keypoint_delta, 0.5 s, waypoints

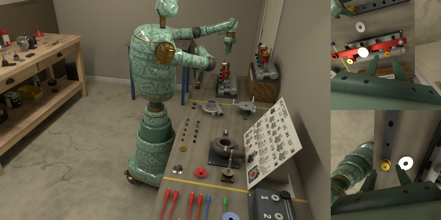R 263 766 1821, 0 100 -1, 99 0 14, 53. L 489 591 1907, 0 100 0, 62 0 79, 40. Base. Camera 851, 0 50 86, 100 0 0

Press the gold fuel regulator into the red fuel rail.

R499539499501500499501500499 L500500500500500500500500500 B500500500
